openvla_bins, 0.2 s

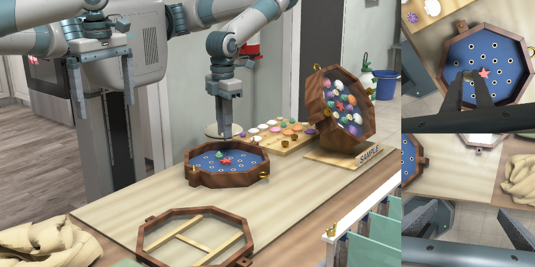R -225 -65 1085, 5 94 34, -69 28 -66, 128. L 71 -4 1335, 5 94 35, 49 28 -83, 20. Base. Camera 566, -5 -94 -34

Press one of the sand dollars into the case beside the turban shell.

128 128 128 128 128 128 255 111 148 122 129 136 131 21 128 128 128
